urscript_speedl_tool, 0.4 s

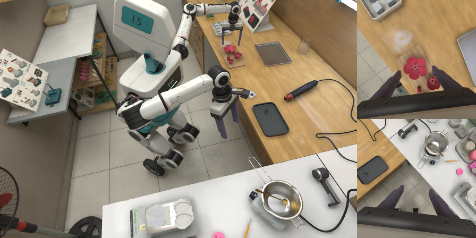R 133 711 465, 21 96 -17, -62 0 -78, 86. L 290 909 1352, 0 100 0, 97 0 -25, 106. Base. Camera 990, -10 80 59, 99 12 0

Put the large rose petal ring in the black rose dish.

speedl(in_tool([0.000, 0.000, 0.000, 0.00, 0.00, 0.00]), a=5) # right
rq_move(83) # right
speedl(in_tool([-0.002, -0.015, 0.050, 0.00, 0.00, 0.00]), a=5) # left
rq_move(44) # left
set_base([0.000, 0.000, 0.000])
